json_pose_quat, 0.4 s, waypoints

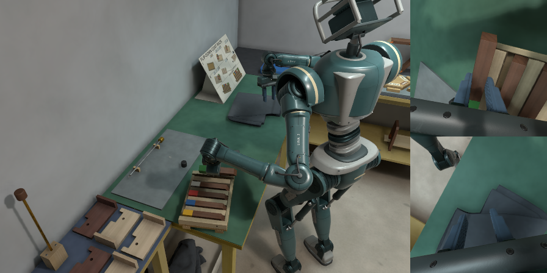R 428 8 141, -19 3 -98, 14 99 0, 40. L 144 498 108, 34 -32 -88, -68 56 -47, 24. Base. Camera -663 980 989, 70 -38 -60, -50 -87 -3
{"right": {"position": [0.428, 0.008, 0.141], "rotation": [0.094, -0.072, -0.993, -0.007], "gripper": 0.040}, "left": {"position": [0.144, 0.498, 0.108], "rotation": [0.091, -0.410, 0.879, -0.225], "gripper": 0.024}, "base": [0.000, 0.000, 0.000]}

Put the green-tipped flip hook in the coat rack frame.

{"left": {"position": [0.154, 0.507, 0.101], "rotation": [0.091, -0.404, 0.882, -0.223], "gripper": 0.001}}
